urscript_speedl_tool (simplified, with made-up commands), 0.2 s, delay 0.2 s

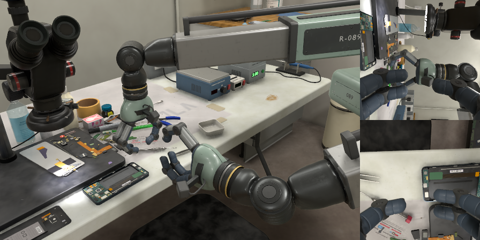R -117 440 694, 0 100 0, -73 0 -69, 34, tips 0 -26 130, 12 25 130, -12 25 130. L -44 344 544, -73 0 68, 0 -100 0, 30, tips 0 24 129, 12 -23 130, -12 -23 130. Camera 509, -2 46 89, 100 3 0

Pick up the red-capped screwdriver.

right: speedl(in_tool([-0.002, 0.000, 0.055, 0.00, 0.00, 0.00]), a=5)
right: rq_move(187)
right: set_thumb([0.000, 0.000, 0.000])
right: set_index([0.000, 0.000, 0.000])
right: set_middle([0.000, 0.000, 0.000])
left: speedl(in_tool([0.003, -0.053, -0.004, 0.00, 0.00, 0.00]), a=5)
left: rq_move(195)
left: set_thumb([0.000, 0.000, 0.000])
left: set_index([0.000, 0.000, 0.000])
left: set_middle([0.000, 0.000, 0.000])
